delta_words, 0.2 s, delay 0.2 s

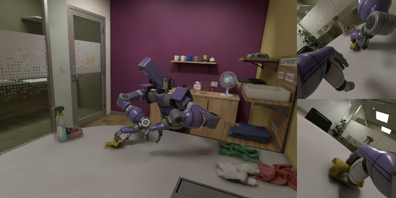R -177 585 1167, -49 86 -11, -84 -51 -19, 14, tips 18 41 119, 21 68 124, 4 72 124, -13 78 122. L 46 503 1044, -17 98 3, 97 18 -15, 47, tips 15 -16 125, 21 -78 126, 4 -78 126, -12 -79 121. Base. Camera 617, 1 22 97, 100 -4 0

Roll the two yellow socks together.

R left 4 down 3 near 1 tipleft 1 open 30t497474506i500509502m500505501r500499500 L right 0 tipaway 0 close 1t500500500i500501500m500500500r500500500 B500500500
